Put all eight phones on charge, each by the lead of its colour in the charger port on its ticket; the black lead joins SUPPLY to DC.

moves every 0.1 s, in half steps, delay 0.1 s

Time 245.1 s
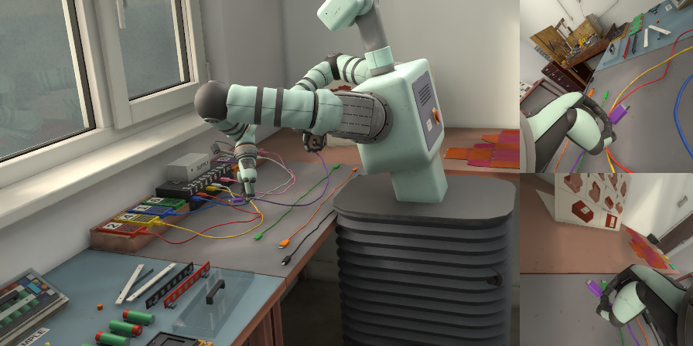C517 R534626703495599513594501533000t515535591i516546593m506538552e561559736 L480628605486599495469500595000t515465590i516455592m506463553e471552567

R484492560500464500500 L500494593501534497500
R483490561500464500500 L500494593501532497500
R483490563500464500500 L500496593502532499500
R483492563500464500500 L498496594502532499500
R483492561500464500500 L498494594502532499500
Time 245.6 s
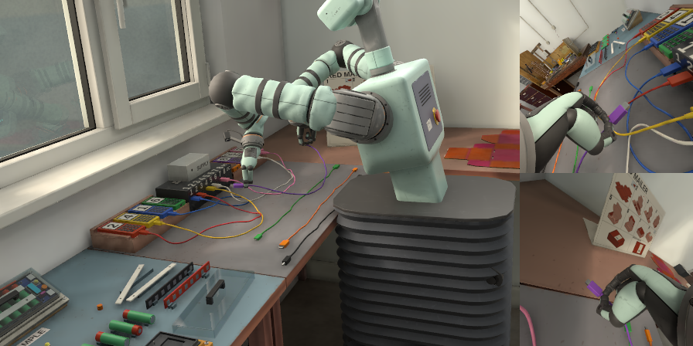C517 R529624721492599509578501563000t515535591i516546593m506539552e568550738 L480627632488599499501501600000t515465590i516454592m506463553e478550593

R483490561502464499500 L498494594502532499500
R482490559502466499500 L497496592502532499500
R481494551500470500500 L489504580502528499500
R482498540500476500500 L483514563502522499500
R484500522 L477522537
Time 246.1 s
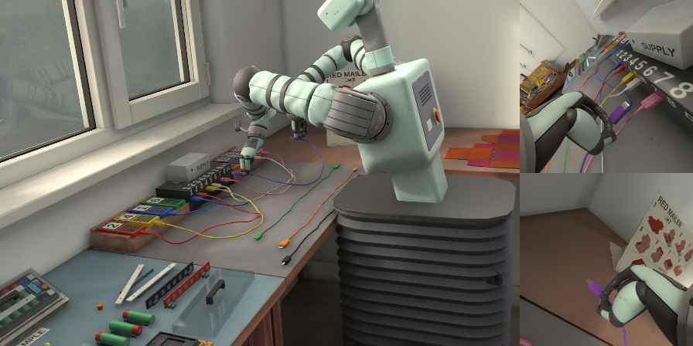C517 R524623737491599505554500584000t515535591i516546593m506539552e576547739 L479627658489599502529501596000t515465590i516454592m506463553e491552614

R487500506501496502500t506526476i507474474 L476522517
R493500498t505524480i506476478m500500499 L482514504
R499498498t504521484i505479482m500500498 L491506499
Rt503517487i504482486 L499500496503502501500t505475479i507525478m500499499
Rt503515489i504484488m499500500 Lt504478483i505522482m500499498
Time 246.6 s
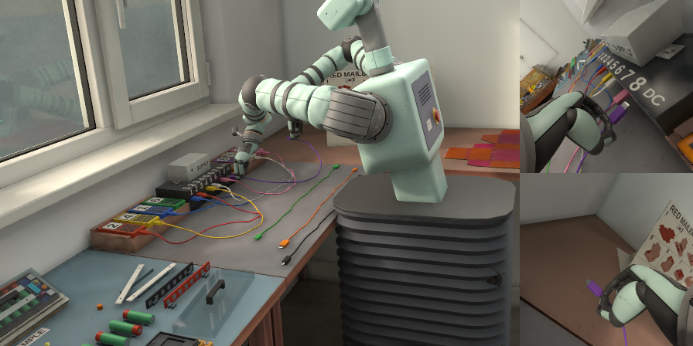C517 R521624741490599505548501588000t515535591i515546593m506539551e576547740 L474633664490599503534501594000t515465590i516454592m506463553e495558619

Rm500500501 Lt503482487i504519486
Lt502485490i503516489
hold
Li503516489m500500501
R501496496 L501498496
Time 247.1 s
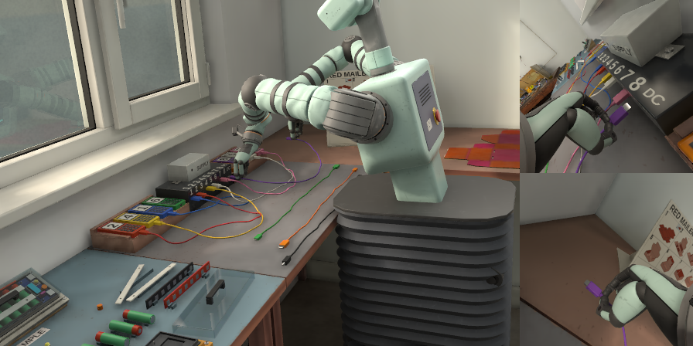C517 R521624741490599505549501587000t514534591i515546593m506539551e576548740 L474633664489599504535500594000t515466591i516455593m506462551e495558618

L502498493
R501494496
L501496496
R501496497
hold
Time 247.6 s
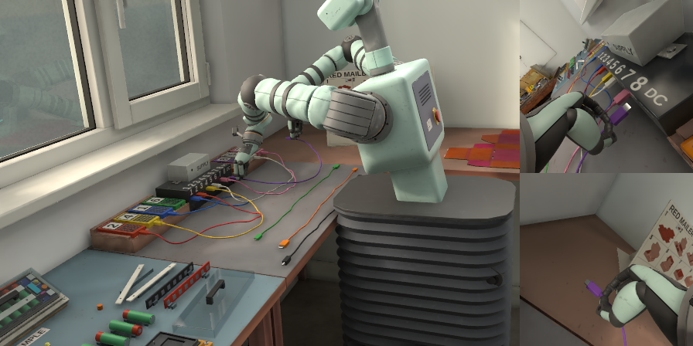C517 R520624741490599505548501587000t514534591i515546593m506539551e576547739 L474633664489599504535500594000t515466591i516455593m506462552e494558618

hold
hold
hold
hold
hold
hold
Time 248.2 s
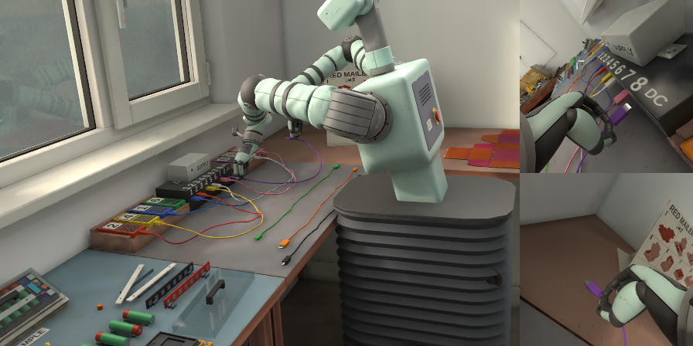C517 R520624741490599505549501587000t514534591i515546593m506539551e576547739 L474633664489599504535500594000t515466591i516455593m506462552e494558618

hold
hold
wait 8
L494494502500508500500
L489492504500516500500
L489494504500512500500
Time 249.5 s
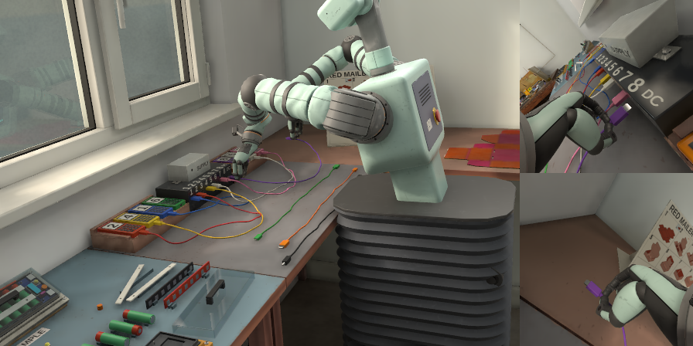C517 R520624741490599505549501587000t514534591i515546593m506539551e576547739 L473632664490599504539500592000t514466591i516455593m506462552e494558618

L492496501
L494496500500502500500
L494496500
hold
L497498499t504481487i504519485m500501501
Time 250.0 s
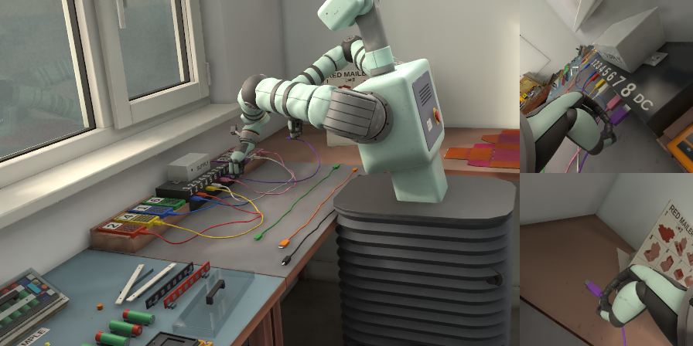C517 R521624741490599505549501587000t514534591i515546593m506539551e576547739 L471632665490599504542500591000t514466591i516455593m506462552e495558618

Lt504479484i505521482
Lt505477481i506523479
Lt506475478i507525476
Lt507473475i508526473
Lt507472474i508527471
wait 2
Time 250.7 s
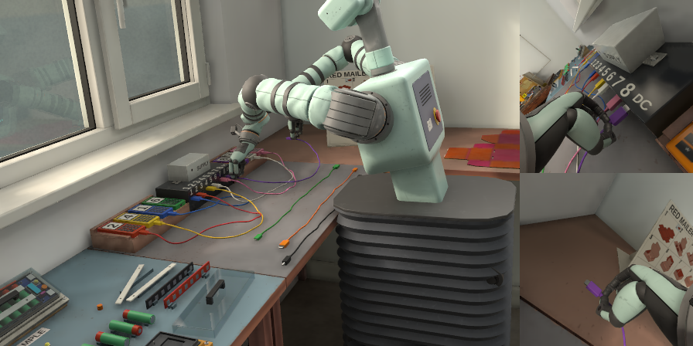C517 R521624741490599505549501587000t514534591i515546593m506539551e576547739 L471632666490599505543500591000t514465591i515454593m506463553e495558618

L494498500
L490498501
L486496503
L484496503
L482498504
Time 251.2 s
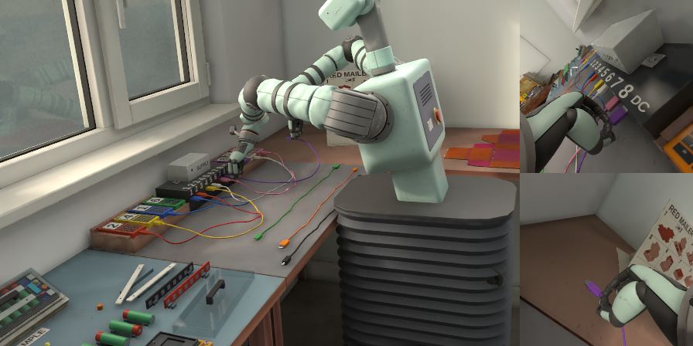C517 R521624740490599505549501587000t514534591i515546593m506539551e576547739 L470632666490599504542500591000t513465591i515454593m506462553e496559619

L480498505
L485498505
hold
hold
hold
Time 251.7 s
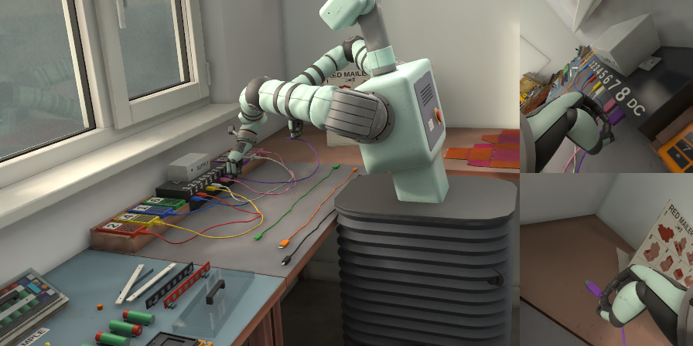C517 R521624740490599505549501587000t514534591i515546593m506539551e576548739 L469632667490599504542500591000t512464591i515453593m506462553e496560620

hold
L495498497t508476477i508526474m500500501
L502498493t505488490i504515487m500501504
Lt502504498i500499496m500500505
L503498495t501511501i499492499m500501506
L503494497t502513502i499490500
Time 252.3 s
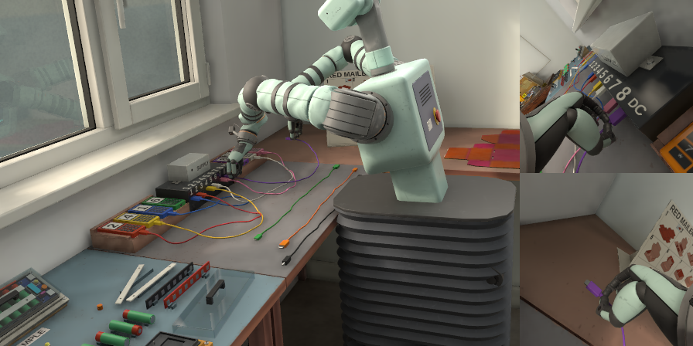C517 R520624741490599505548501587000t514534591i515546593m506539551e576548739 L469632666490599505542500591000t513466590i515454592m506463556e495559619

L505488496t501510501i499490501m500500502
R501496496 L511470490500498500500t500504500i499493500m500500503
R497496492 L519452481500496500500t500500499i500499500
R492496482 L521456463500484500500i500502500e481470475
R485498469 L522472446500472500500
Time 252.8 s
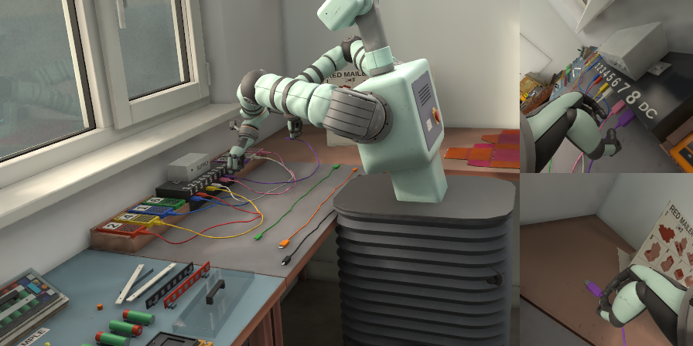C517 R520624740490599505548501587000t514534591i515546593m506539551e576547739 L471627665489599504541500591011t514477591i514442591m506464561e494553617

R479498463500498500500 L517488437500464500500
R476498462 L514496436500462500500
R478498461500498500500 L515498438500462500500
R481498462498496501500 L515498438500462500500
R481498462 L514498436498462501500
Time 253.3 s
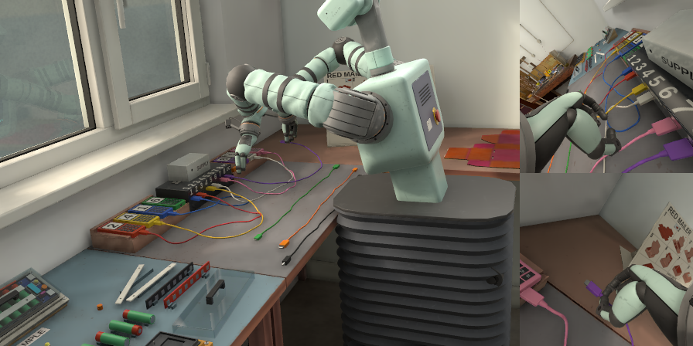C517 R514624731490599505548500588000t514534591i515546593m506539551e567548737 L476623649488599502511499599010t515476590i514445592m506464562e486549606

R479498463 L514498436499464503500
R478498461501498502500 L514498436501464502500
R478498461 L515498438500462500500
R479498463498498501500 L515500438498462501500
R479498463498498501500 L515498438498462501500
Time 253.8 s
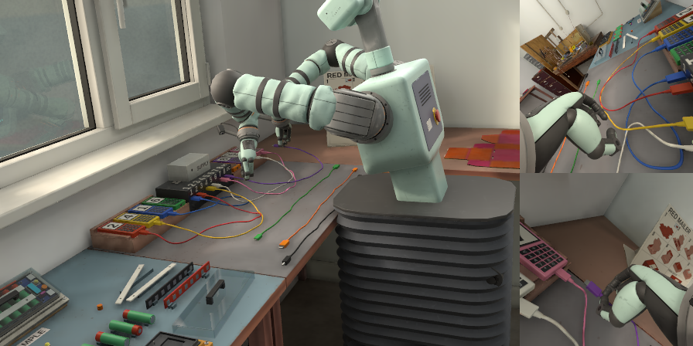C517 R508625721489599504546501589000t514534591i515546593m506539551e558549733 L479623632486599498476499597010t515476590i514445592m506464562e477550591

R481498462500498500500 L515498438500464500500
R481498462500498500500 L513498439500464500500
R478498461499498503500e471512482 L513498439498464501500
R478498461499496503500e470514481 L514498440498464501500
R480498465e470512479 L514498440498464501500
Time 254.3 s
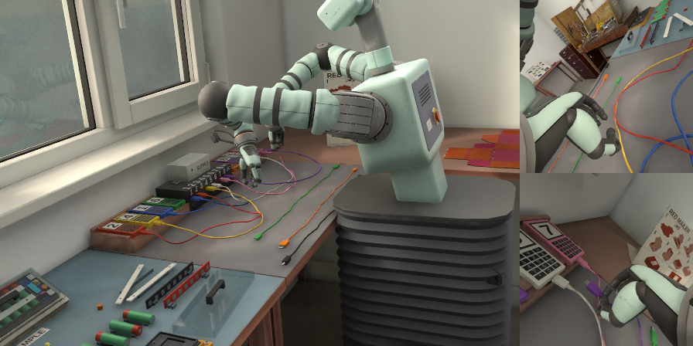C517 R502625711488599503544502590000t514534591i515546593m506539551e550550728 L483623615486599492444499583010t515476590i514445592m506464562e472554573

R480498465 L516498440498464501500
R479500463500498500500 L515498438498462501500
R477500463 L513498439500464500500
R474506467499498503500 L514498440499464498500
R471512472 L513498445497466499500
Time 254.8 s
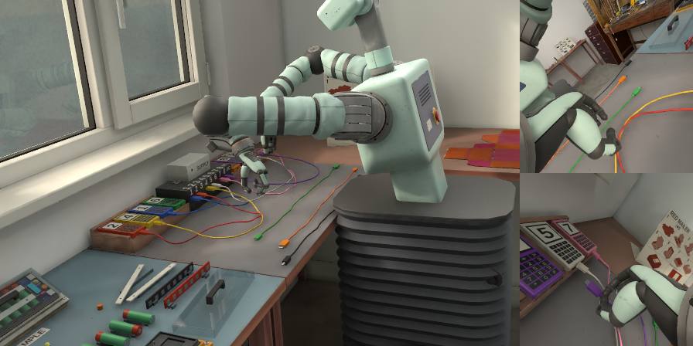C517 R495626701489599503542502591000t515534591i515546593m506539551e542552721 L486623599489599488419498558010t515476590i514445592m506464562e471558551

R472520486 L509498465498478501500
R475524502500498500500t503517488i504483487m500499501 L504498488
R484518508t504520485i505480484
R494506506t504522483i505478481 L503496501
R501500502t504519486i505481485 L504496499
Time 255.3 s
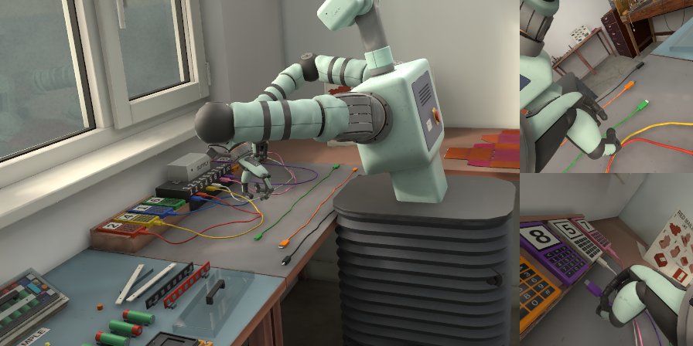C517 R488631698488599502541503591000t514534591i515546593m506538552e536557716 L488623591491599485410499544010t515476590i514445592m506464562e473560541

Rt503516489i504484488 L504498499500498500500
L502498499
L500498500500500500500
hold
L503496501
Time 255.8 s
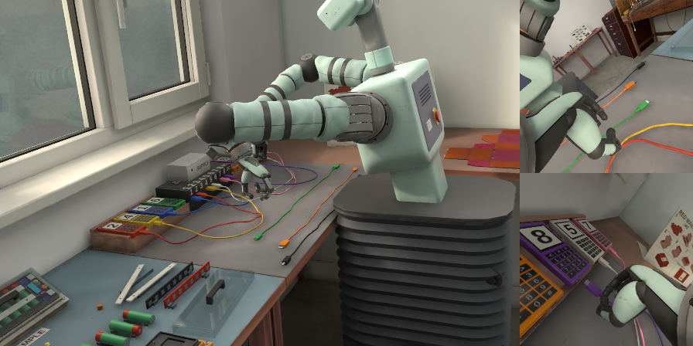C517 R488632698488599502541503591000t514534591i515546593m506538552e536557716 L488623590492599485410499543010t515476590i514445592m506464562e473560541

hold
L504496501
R503498501 L505496503
R503498503
hold
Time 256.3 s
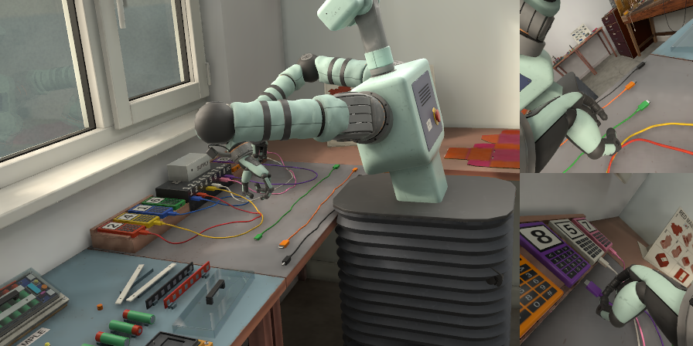C517 R488632698488599502541503591000t514534591i515546593m506538552e536557716 L488623591492599485410499543010t515476590i514445592m506464562e473560541

hold
L503498501
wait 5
L502498499
hold
hold
R497496503
R494498506
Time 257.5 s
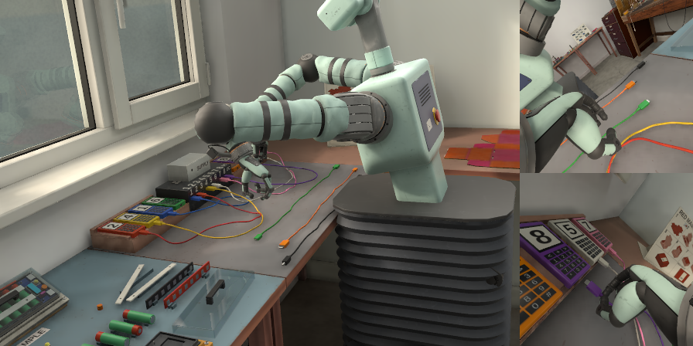C517 R488632698488599502541503591000t514534591i515546593m506538552e537557717 L488623591492599485410499543010t515476590i514445592m506464562e473560541

R494498506
R496498506
R495496504
R495496504
Rt503517488i504483487
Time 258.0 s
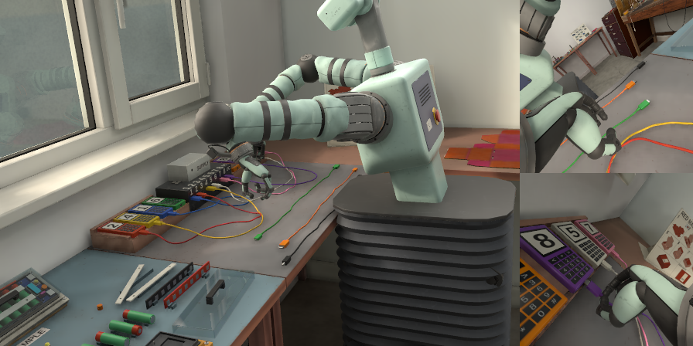C517 R486632700488599502541503591000t514534591i515546593m506538552e536558716 L488623591492599485410499543010t515476590i514445592m506464562e473560541

Rt504520485i505480484
Rt505522482i506478481
Rt505525480i506476478
Rt506527476i507475475
Rt507528473i508473472
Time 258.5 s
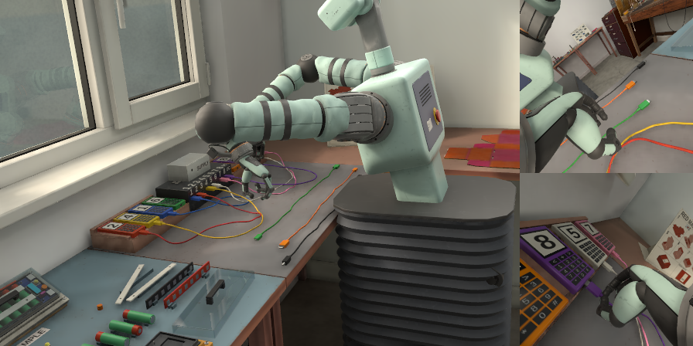C517 R485632700488599502541503591000t514534591i515546593m506538552e536558716 L488623591492599485410499543010t515476590i514445592m506464562e473560541

hold
hold
R493498504
R489496506
R485496507
R482498508
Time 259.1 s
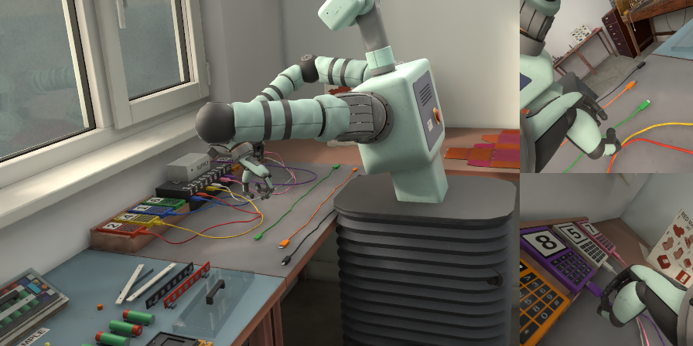C517 R485632700488599502541503591000t514535591i515546593m506538552e536558716 L488623591491599485410499543010t515476590i514445592m506464562e473560541

R484498508
hold
hold
hold
hold
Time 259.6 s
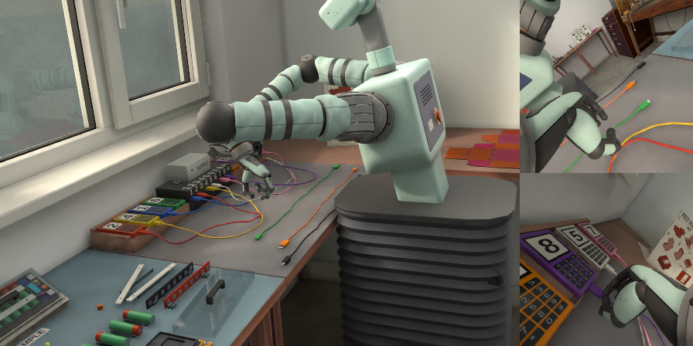C517 R484632701488599502541503591000t512536591i515547593m506538552e535558715 L488623591492599485410499543010t515476590i514445592m506464562e473560542

R498498501t509527474
R504498499t507520483i506478480m500500502 L500498500
R506498498t504504495i502493493m500499505
Rt503490500i500506498m500498507
Rt503488500i499509499m500499507
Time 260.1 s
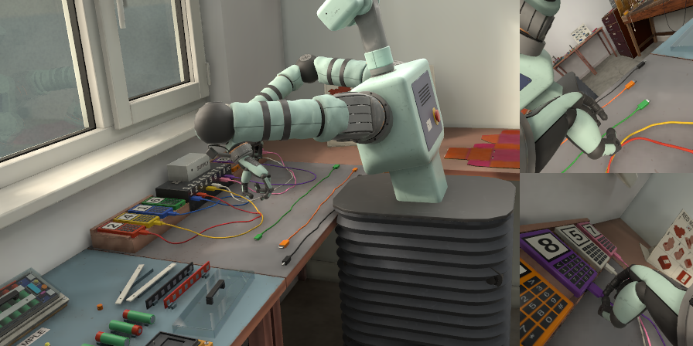C517 R484632700488599502541503591000t513535590i516547592m506537555e535558715 L488624591492599485410499543010t515476590i514445592m506464562e473560541

R506490498t502487501i498510500m500500505
R513474496t500493500i499505500m500501503
R521456493500504500500t500498500i500501500
R535454497500514500500
R546464504500526500500t500501500
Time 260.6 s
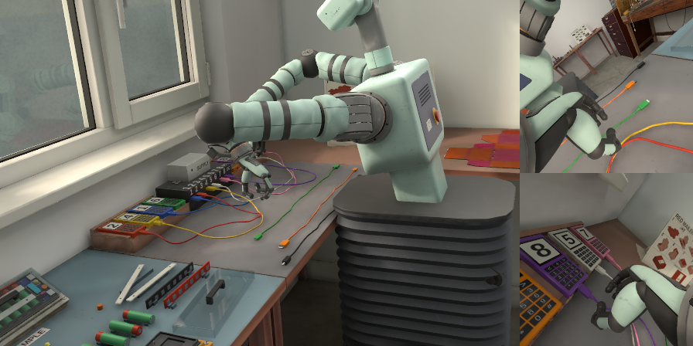C517 R487626699488599502543503590010t515523590i515555591m506537562e537554716 L488623591492599485410499543010t515476590i514445592m506464562e473560541

R549478509500532500500e517500520
R550488511500534500500
R549492513502536499500
R548492511502536499500
R548492511502536499500
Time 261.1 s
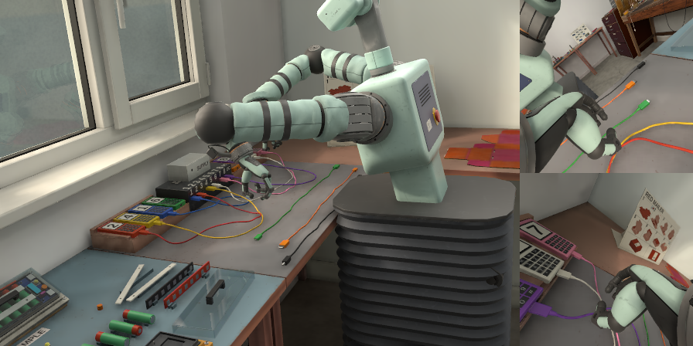C517 R500621702488599507569503573009t515524590i515555592m506537562e543552722 L488623591492599485410499543010t515476590i514445592m506464562e473560541

R548492511502536499500
R548492511500534500500
R548492511500534500500
R548494511502536499500
R548494511502536499500
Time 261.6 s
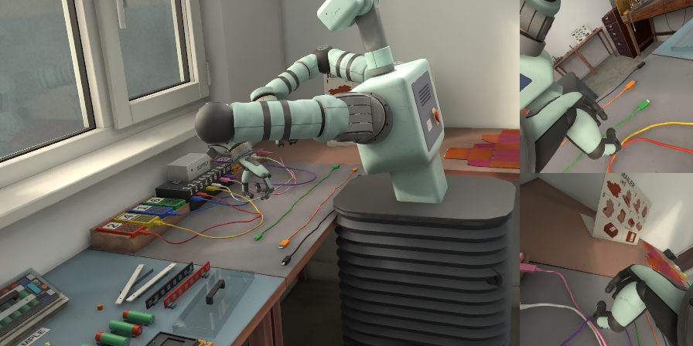C517 R513620705491599512589503546009t515524590i515555592m506537562e550553729 L488623591492599485410499543010t515476590i514445592m506464562e473560541

R548492511502536499500
R548492511499534498500
R548492511499534498500
R548492511502536499500
R546492512502536499500
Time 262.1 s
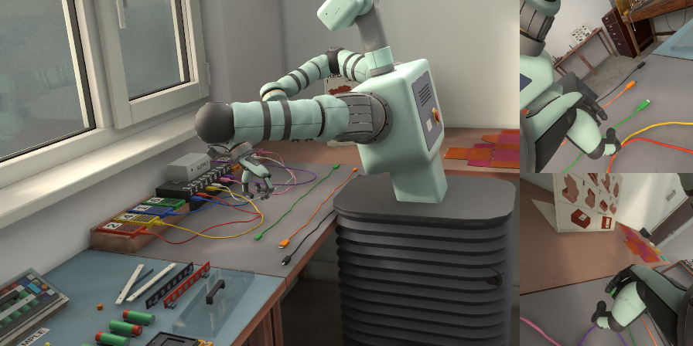C517 R526618709496599515599502513009t515524590i515555592m506537562e561555735 L488623591492599485410499543010t515476590i514445592m506464562e473560541

R546492512502534499500
R548492511502534499500
R547492509499534498500
R546492510499536498500e549516515
R546492512502536499500 Le499508503
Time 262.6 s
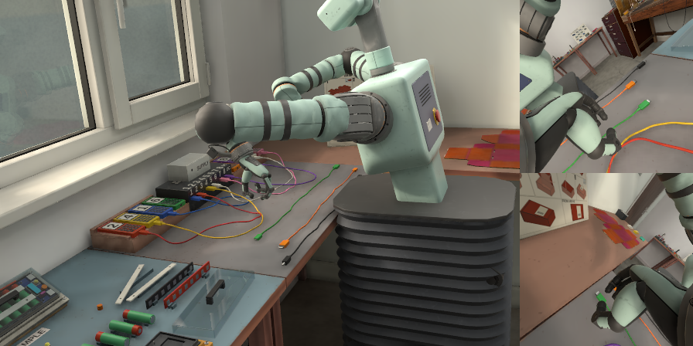C517 R539617712501599516598502480009t515524590i515555592m506537562e575558741 L488623591492599485410499543010t515476590i514445592m506464562e473560541

R546494512502534499500
R541494509501530497500
R525494504499518498500
hold
hold
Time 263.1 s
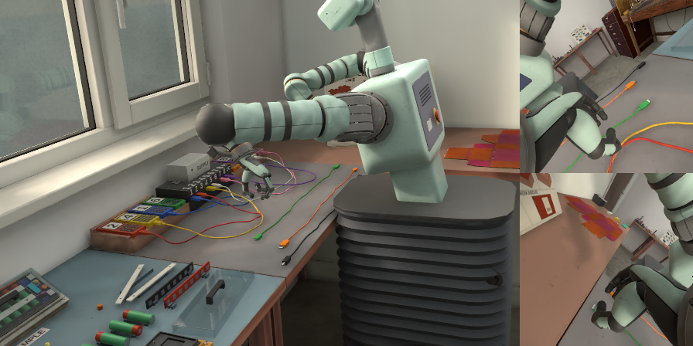C517 R549616715506599516590501456009t515524590i515555592m506537562e588559744 L488623591492599485410499543010t515476590i514445592m506464562e473561541

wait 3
R501498497
hold
hold
B499501500
B496508500
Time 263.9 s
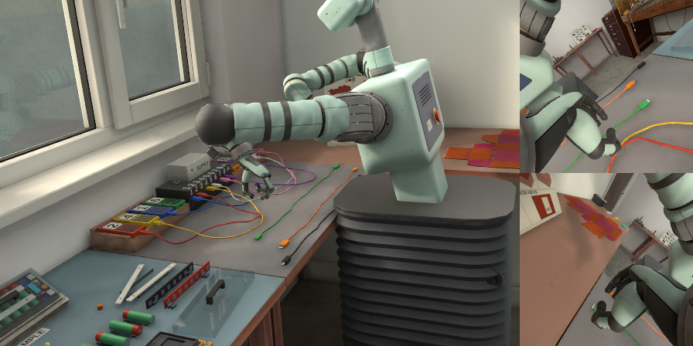C517 R549616714507598516590501456009t515524590i515555592m506537562e588559744 L488623591492599485410499543010t515476590i514445592m506464562e473561541

B489521500
B484530500
B484531500
B488523500
hold
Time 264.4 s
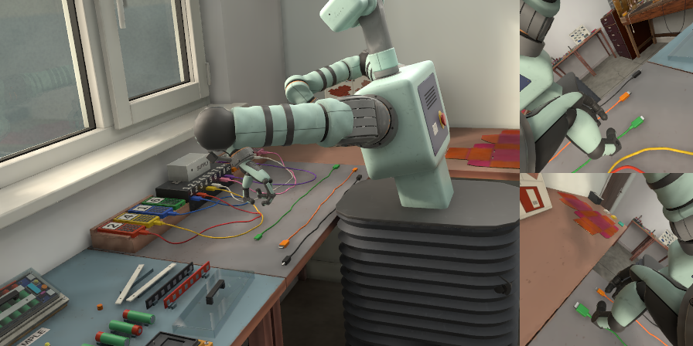C517 R549615701506598516590501456009t515524590i515555592m506537562e588559731 L489623577491599486410499543010t515476590i514445592m506464562e474561528

hold
hold
hold
hold
hold
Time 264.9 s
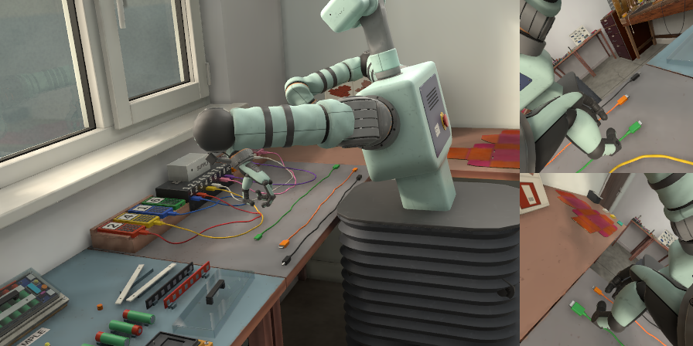C517 R549617700507599515590501456009t515524590i515555592m506537562e589559728 L489623577492598484410499543010t515476590i514445592m506464562e474561526

hold
hold
R501500502
hold
R503502497 L503502497
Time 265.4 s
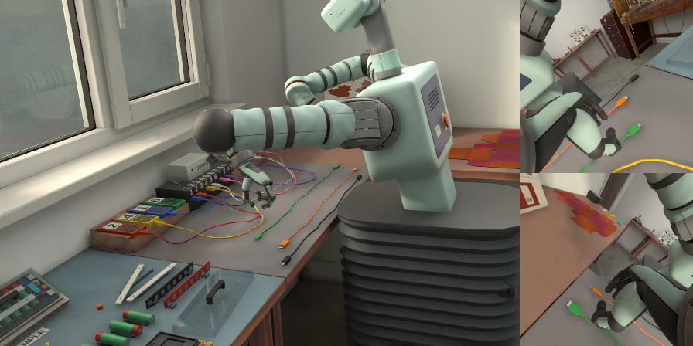C517 R549616699507598516590501456009t515524590i515555592m506537562e589559728 L489623576492599485410499543010t515476590i514445592m506464562e474561526

R503520497 L503514495
R503538497 L503524497
R503546497 L502528499
R503548497 L503530497
R503550497 L503532495
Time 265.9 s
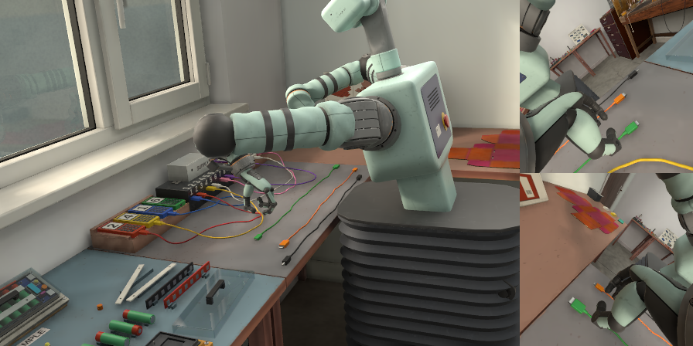C517 R550624699507598516590501456009t515524590i515555592m506537562e588563729 L489628576492599485410499543010t515476590i514445592m506464562e474564526

R503548497 L503532497
R503546497 L503530497
R503538497 L503524497
R502518499 L503510497
R502502499
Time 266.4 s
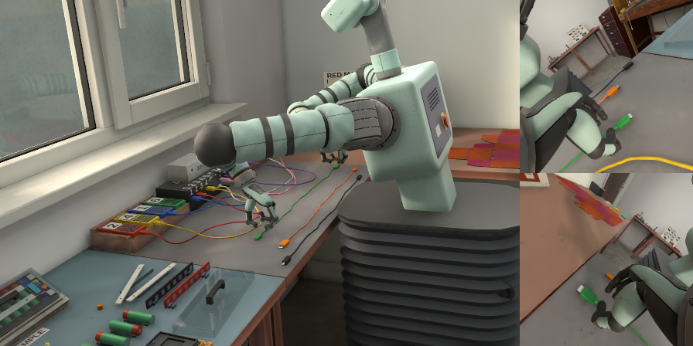C517 R550637698507598516590501456009t515524590i515555592m506537562e586571729 L490637575492599485410499543010t515476590i514445592m506464562e473569527

hold
L502498499
hold
hold
hold
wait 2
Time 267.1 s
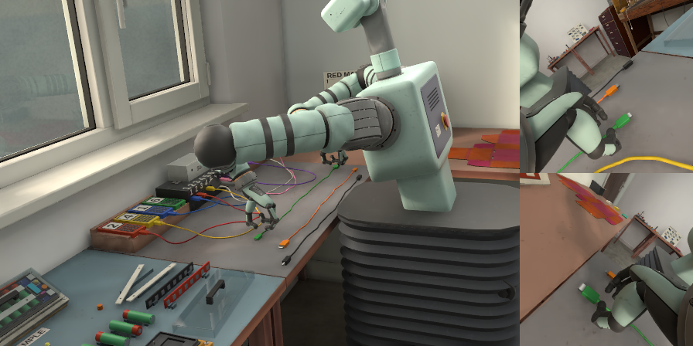C517 R550638698507598516590501456009t515524590i515555592m506537562e586571729 L490638575492599485410499543010t515476590i514445592m506464562e473569527

hold
L501498497
L501498496
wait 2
R501508497500498500500 L501508497
R503518495 L501518497499502503500
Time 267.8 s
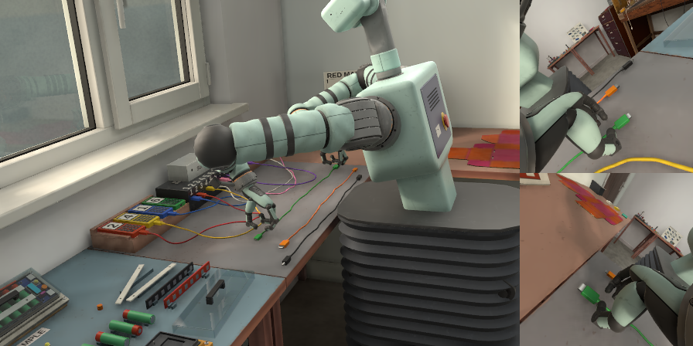C517 R550638698507598516590501456009t515524590i515555592m506537562e586571729 L490638574492599485410499543010t515476590i514445592m506464562e473569527

R503518495 L501520497
R501514497 L501514497500500500500
R502506499 L502506499
R502502499
Rt500503499i500498499 Lt500498499i500503499
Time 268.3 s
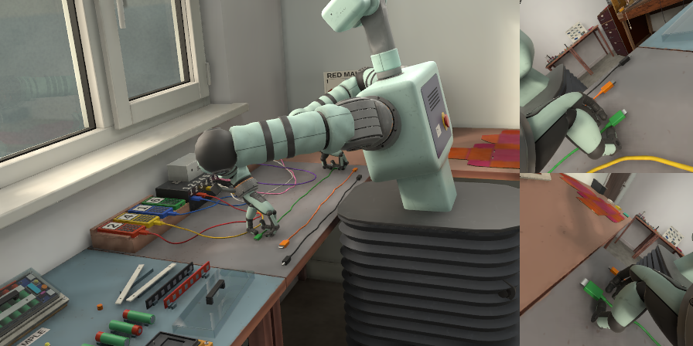C517 R550642698507598516590501457009t515523590i515555591m506537562e585574728 L490642574491598485410499544009t515477590i515445591m506464562e473571527

Rt500507498i501494498m500500498 Lt500493498i501507498m500500498
Rt501512496i502489496m500500497 Lt501487495i502512495m500500497
Rt502520490i503483490 Lt502479489i504518489
Rt504525484i505479484m500500497 Lt504475484i505521484m500500497
Rt503521487i504482487m500500497 Lt503481489i504517489m500500497
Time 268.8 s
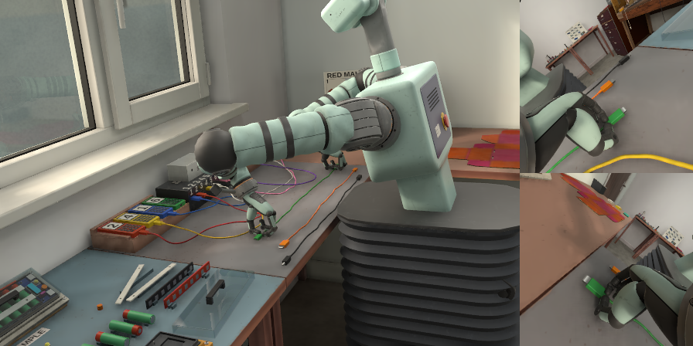C517 R550643698507599516590501457000t515533587i517547588m506537559e585574728 L490643574491598485410499544000t515468587i516453588m506464559e473572528

Rt503517490i503484490 Lt502484491i503515492
Rt502514493i503486493m500500497 Lt502486492i503513493m500500497
Rt502511494i503488494 Lt501489494i502511494
Rt502512493i503487493m500500498 Li502512494m500500497
Rt502515490i503484490m500500498
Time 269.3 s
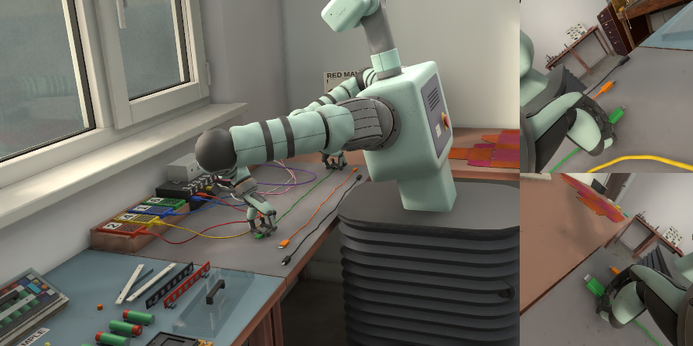C517 R550642698507599516590501457000t515534589i516547590m506537555e585574728 L490642574491598485410499544000t515466589i516454590m506464555e473571528

Rt503518488i504482488 Lt502485491i503515491m500499498
Rt504520485i505480485m500501498 Lt503482488i503517488
Rt504523482i505478482 Lt503479485i504519485
Rt505525479i506476479 Lt504477482i505521482m500499500
Lt505475479i506523479
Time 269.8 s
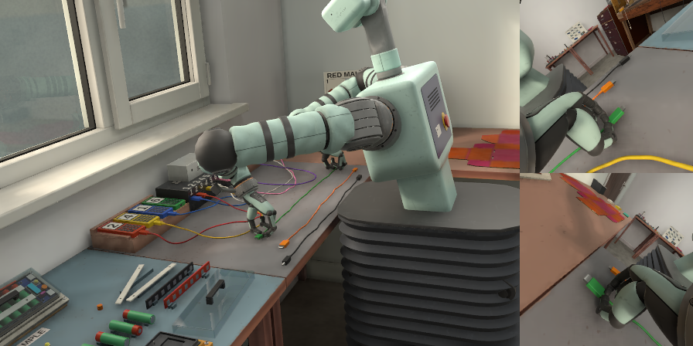C517 R551642698507599516590501457000t515534589i516546590m506538553e585574728 L490642574491598485410499544000t515466589i516454591m506463553e473571528

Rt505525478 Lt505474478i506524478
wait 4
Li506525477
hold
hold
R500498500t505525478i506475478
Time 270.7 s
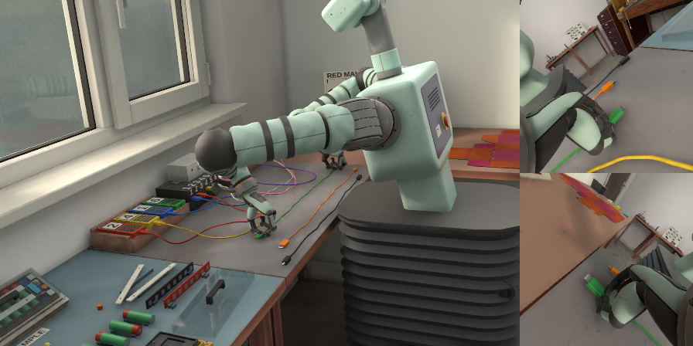C517 R550642698507598516590501457000t515535589i516546591m506538552e585574728 L490642574491598485410499544000t515465590i516454591m506462553e473571528

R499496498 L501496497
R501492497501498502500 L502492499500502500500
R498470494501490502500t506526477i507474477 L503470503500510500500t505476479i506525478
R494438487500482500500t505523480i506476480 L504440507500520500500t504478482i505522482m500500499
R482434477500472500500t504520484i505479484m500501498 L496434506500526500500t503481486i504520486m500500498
